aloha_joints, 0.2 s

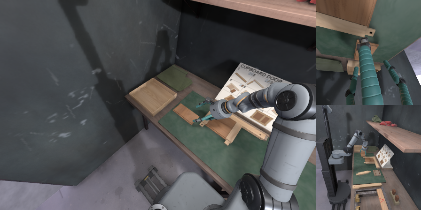R joints 4 -39 32 117 52 34 4, 480 319 925, -4 49 -87, -54 -75 -39, 108. Torso joints 764. Base. Camera -7 221 1590, 43 43 -80, 71 -71 0
[0.076, -0.672, 0.566, 2.039, 0.905, 0.594, 0.067, 0.84, 0.764, 0.000, 0.000, 0.000]

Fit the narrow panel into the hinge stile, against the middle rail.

[0.175, -0.866, 0.681, 1.943, 1.232, 0.572, -0.383, 0.91, 0.764, 0.000, 0.000, 0.000]
